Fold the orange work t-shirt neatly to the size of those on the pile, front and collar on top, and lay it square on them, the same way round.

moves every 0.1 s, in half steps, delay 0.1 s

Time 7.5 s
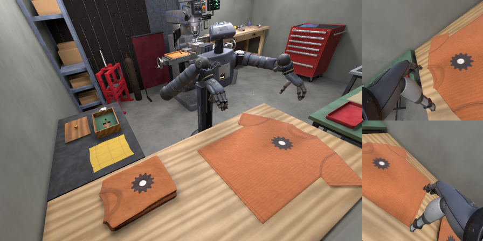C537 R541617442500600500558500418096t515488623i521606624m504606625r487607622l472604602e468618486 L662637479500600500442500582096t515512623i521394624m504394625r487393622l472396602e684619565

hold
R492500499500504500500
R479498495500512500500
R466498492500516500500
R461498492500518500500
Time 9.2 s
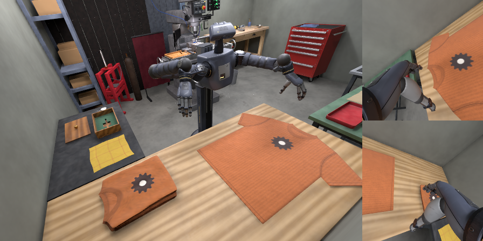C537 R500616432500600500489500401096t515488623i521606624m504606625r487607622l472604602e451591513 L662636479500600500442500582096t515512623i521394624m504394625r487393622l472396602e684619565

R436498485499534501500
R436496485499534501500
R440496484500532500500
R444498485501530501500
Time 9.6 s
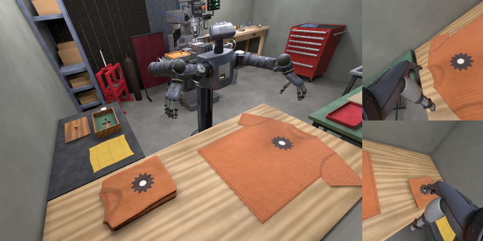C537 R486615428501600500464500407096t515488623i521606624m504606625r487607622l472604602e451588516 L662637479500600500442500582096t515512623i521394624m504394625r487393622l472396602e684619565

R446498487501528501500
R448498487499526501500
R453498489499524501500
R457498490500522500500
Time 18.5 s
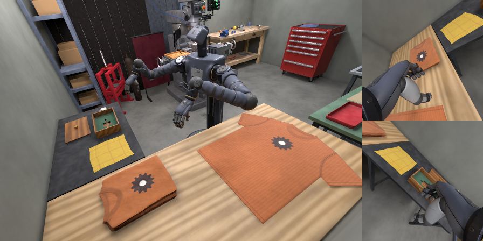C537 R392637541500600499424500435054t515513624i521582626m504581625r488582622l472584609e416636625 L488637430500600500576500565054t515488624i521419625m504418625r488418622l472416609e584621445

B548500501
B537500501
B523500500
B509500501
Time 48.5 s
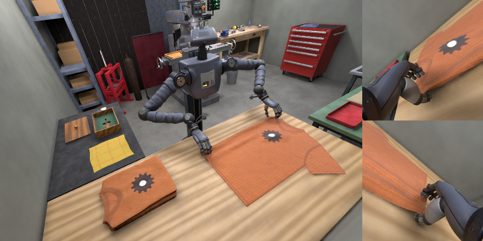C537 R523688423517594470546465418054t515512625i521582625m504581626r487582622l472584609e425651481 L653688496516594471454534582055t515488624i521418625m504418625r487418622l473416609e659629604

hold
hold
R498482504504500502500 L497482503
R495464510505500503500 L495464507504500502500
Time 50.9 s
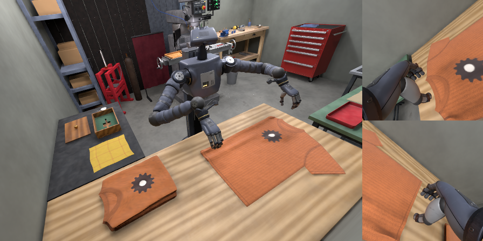C537 R533654404506599491549489413054t515512625i521582625m504581626r487582622l472584609e451645454 L663654476506599490451511587055t515488624i521418625m504418625r487418622l473416609e664630579

R508488485 L508488485501500501500
R502496496 L502496496
hold
hold
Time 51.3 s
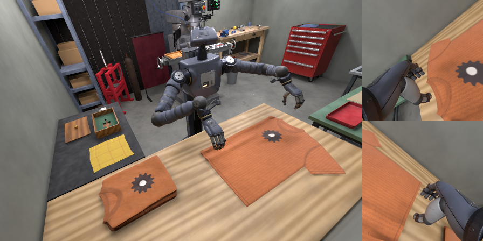C537 R534652402505600492549490413054t515512625i521582625m504581626r487582622l472584609e453645453 L664652474505599491451510587055t515488624i521418625m504418625r487418622l473416609e664630576

R509508484501500501500t500504500i500496500m500495500r500496500l500496500 L509508484t500495500i500504500m500504500r500504500l500503500
R520516466t500506500i500497500m500498500r500495500 L520516466503500500500t500494500i500503500m500501500r500505500l500505500
R525520459501500501500t501519497i500490499m500495498 L521520457504500502500t501481497i500509499m500505499
R524520460501502501500t500504499i500498499m500498499l500499500 L521520457t500496500i500502500m500502500
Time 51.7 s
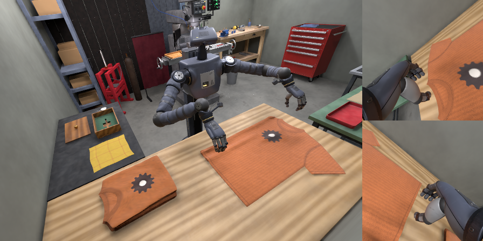C537 R538655396504600493549492413042t515521624i521577625m504578625r487578622l472580609e458645451 L667655468504600493451509587042t515479624i521423625m504421625r487423622l473420609e664632570

R522516462501502501500t500496500i500500501m500499500 L521516460501500501500t501486497i500508499m500506499
R522516462501500501500i500503501 L519516461t500508501i500498501m500501500
R522518462501500501500 L521518460501500501500
R524518460 L521520460503500500500m500498501
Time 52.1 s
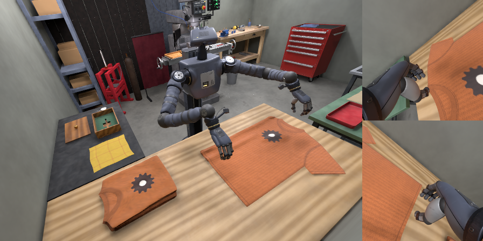C537 R542658389503600494549494413044t515518624i521577626m504577625r487577622l472580609e464645449 L671658461503600494451507587036t515476623i521426625m504425625r487423622l473421609e662633564

R524518460501500501500 L521518460503500500500
R523518463501500501500 L519518461
R519524467501500501500 L518524466501500501500
R517530471501500501500 L516530470e490502471
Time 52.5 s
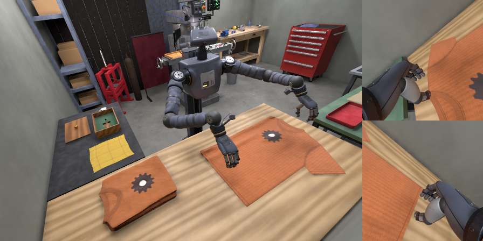C537 R547664379502600496549496413045t515517624i521577626m504577625r487577622l472580609e474645447 L676664451502600496451504587044t515482624i521423625m504423625r487423622l473421609e659635553

R516534473503500500500 L516532473503500500500
R514532474503500500500 L514532474
R514532474501500501500 L513534472501500501500
R516532473501500501500 L516534473503500503500
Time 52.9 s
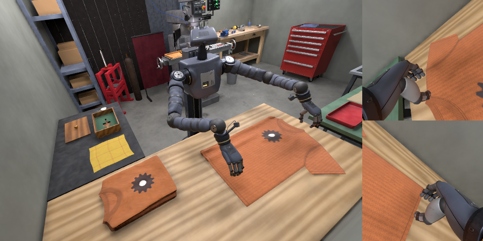C537 R551671373501600498549498413045t515517624i521577626m504577625r487577622l472580609e480645446 L679671445501600498451502587044t515482624i521423625m504423625r487423622l473421609e657636546

R516534473501500501500 L516534473
R514534474501500501500 L514534474503500500500
R508536482 L509536484
R503538492 L505536490
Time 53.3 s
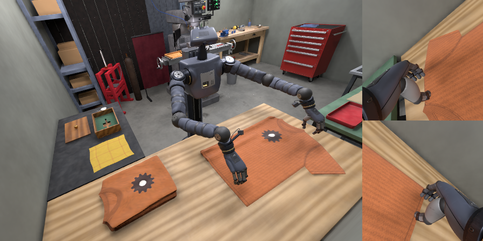C537 R554678368500600500549500413045t515517624i521577626m504577625r487577622l472580609e486644446 L682678440500600500451500587044t515482624i521423625m504423625r487423622l473421609e654637541

R503540497 L503538497
R503536497 L502538496
R500532497 L501532499
R499526499 L500524500
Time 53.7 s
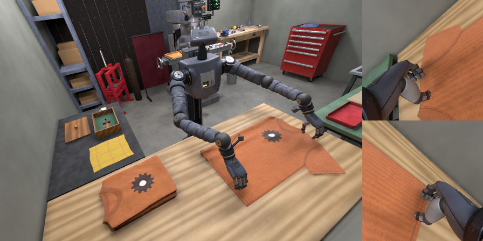C537 R554686367500600500549500413045t515517624i521577626m504577625r487577622l472580609e488646447 L683686439500600500451500587044t515482624i521423625m504423625r487423622l473421609e652640538

R500518500 L500518500
R501514501 L500516500
R500508500
R500502500
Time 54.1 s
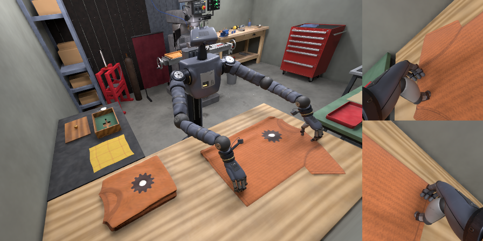C537 R554690367500600500549500413045t515517624i521577626m504577625r487577622l472580609e489648448 L683690439500600500451500587044t515482624i521423625m504423625r487423622l473421609e651641538

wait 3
L500500500
R500502500 L500502500
R500508500 L500506500
R500510500 L499506501
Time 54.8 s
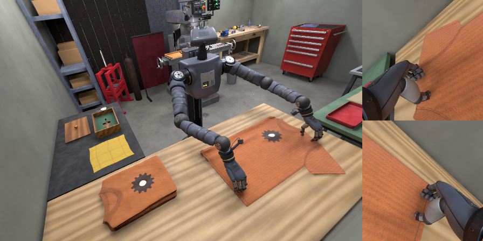C537 R554691367500600500549500413045t515517624i521577626m504577625r487577622l472580609e489648448 L683691439500600500451500587044t515482624i521423625m504423625r487423622l473421609e651642538

R500508500 L500504500
L500502500
R500508503
L500504500
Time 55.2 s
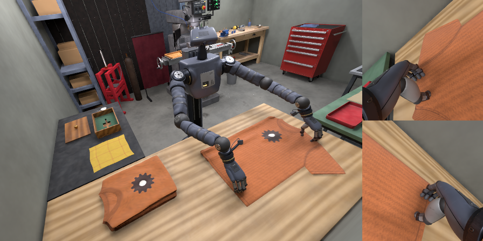C537 R554691367500600499549499413045t515517624i521577626m504577625r487577622l472580609e489649448 L683691439500600500451500587044t515482624i521423625m504423625r487423622l473421609e650642538

R499508501
R500510500i500499499 L500504500
L500506500
Rt500500501 Lt500501501
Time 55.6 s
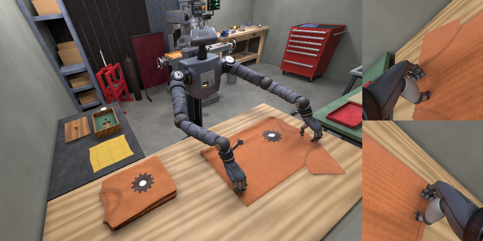C537 R554691367500600499549499413045t515517624i521576625m504577625r487577622l472580609e489649448 L683691439501600499451501587044t515482624i521423625m504423625r487423622l473421609e650642538

Lm500501500
hold
Ri500500501
Rt501500500 Lt499502500i501501500
Rt501506500i500496501m500495501r500495500l500494500 Lt500495500i500505500m500505500r500505500l500504500
Ri500495500m500495500
Ri500494500m500495500r500495500l500494500 Lt500495500i500505500m500505500r500505500l500504500
Rt500506500i500493500m500494500r500494500l500494500 Lt500494500i500505500m500505500r500505500l500504500
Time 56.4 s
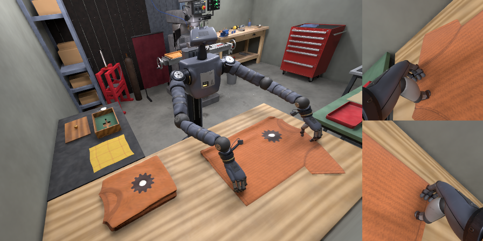C537 R554691367500600499549499413038t515520625i521573626m504573625r487573622l472574609e489649448 L683691439500600500451500587037t515479625i521427626m504427625r487427622l473424609e650642538

Ri500494500l500494500 Lt500494500i500506500m500505500r500505500l500504500
Rt500506500i500493500m500495500r500494500l500495500 L501508499t500494500i500506500m500505500r500505500l500505500
Rt500507500i500493500m500494500r500494500l500495500 Lt500493500i500506500m500505500r500505500l500505500
Rt500508499i500493499m500495500r500494500l500495500 Lt500493499i500506500m500505500r500505500l500505500
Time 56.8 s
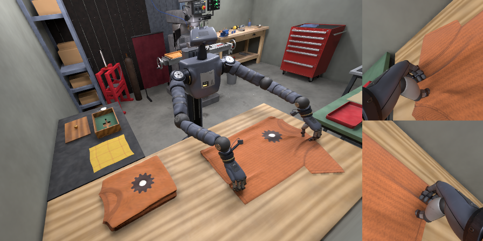C537 R554691367500600499549499413027t515524625i521566626m504566625r487566622l472567609e489649448 L683691439500600500451501587026t515474625i521433626m504433625r487434622l473430609e650642538

Rt500508499i500492499m500495500r500494500l501495500 Lt500493499i500506500m500505500r500505500l500505500
Rt501507500i500493500m500495500r500494500l501495500 L501506499t500493500i500507500m500505500r500505500l500505500
Rt501506500m500495500r500494500l500495500 Lt500495500i500507500m500505500r500505500l500505500
Rt501507500i500494500m500495500r500494500l500496500 L500508500t500495500i500507500m500505500r500505500l500505500
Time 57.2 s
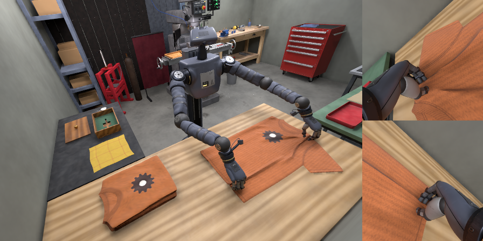C537 R554691367500600499549499413015t514529625i521558626m504560625r487559622l473562609e489649448 L683691439500600499451501587013t515468625i521439626m504439626r487439622l473435609e650642538

Rt500509499i500493499m500495500r500494500l500495500 Lt500493499i500508499m500506499r500505500l500505500
Rt500509499i500492499m500495500r500494500l500495500 Li500508499m500506500r500506500l500505500
Rt500504499i500493498m500494500r500494499l500495500 Lt500494499i500507498m500505500r500506500l500506500
Ri500494498m500494499l500495500 Lt500498499i500507498m500505500r500506500l500506500
